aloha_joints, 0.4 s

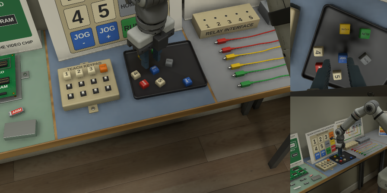R joints -10 40 98 0 42 -11, 617 94 53, 0 0 -100, 35 -94 0, 29. Torso joints 432. Camera 89 281 685, 55 -17 -82, -33 -94 -2
[-0.166, 0.698, 1.704, 0.006, 0.734, -0.198, 0.26, 0.432]

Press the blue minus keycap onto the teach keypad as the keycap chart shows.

[-0.150, 0.705, 1.718, 0.003, 0.715, -0.098, 0.26, 0.433]
